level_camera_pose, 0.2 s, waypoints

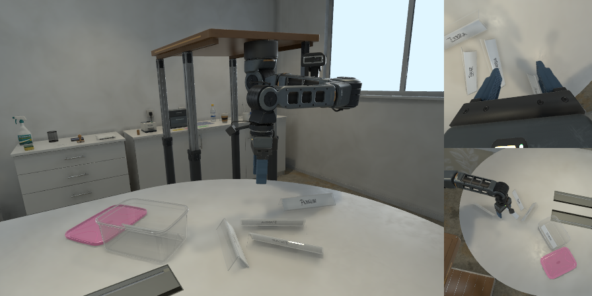R 99 277 771, -5 100 0, 1 0 100, 70. Camera 408, -1 24 97, 100 4 0
R525569443495600500501500600070

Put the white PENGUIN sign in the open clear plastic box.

R538570448495600500495500600070
